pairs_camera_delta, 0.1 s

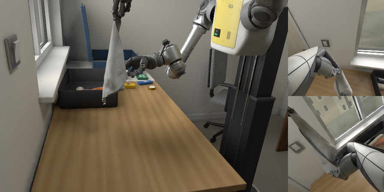R -63 -93 977, -45 65 -62, -88 -21 42, 26, tips 15 30 135, 25 72 136, 7 72 135, -11 43 72. L -99 -291 874, -35 70 62, 73 -21 65, 0, tips 17 -44 135, 21 -54 136, 7 -49 135, -11 -46 60. Base. Camera 551, 5 -93 -36

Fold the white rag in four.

R: position x=-3 y=+5 z=-6 grip=-1 thumb thumb_x=+0 thumb_y=-1 thumb_z=+0 index index_x=+0 index_y=+1 index_z=+0 middle middle_x=+0 middle_y=+0 middle_z=+0 ring ring_x=+0 ring_y=+0 ring_z=+0 | L: position x=+0 y=+0 z=+0 thumb thumb_x=+4 thumb_y=-31 thumb_z=-14 index index_x=+0 index_y=+17 index_z=-7 middle middle_x=-2 middle_y=+11 middle_z=-8 ring ring_x=+0 ring_y=+0 ring_z=+0
